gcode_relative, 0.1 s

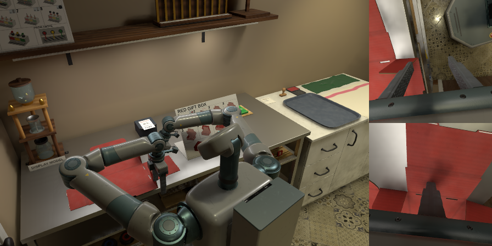R 645 -33 879, 8 42 -90, -99 17 -1, 0. L 439 53 933, 4 0 -100, -98 17 -4, 84. Base. Camera -422 518 1871, 69 -50 -52, -60 -80 -3

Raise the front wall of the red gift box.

T1 G91 G1 X0.0 Y0.0 Z0.0 A0.0 B0.0 C0.0 S0.2
T2 G91 G1 X14.2 Y-2.5 Z2.7 A-0.5 B-1.5 C0.0 S85.6
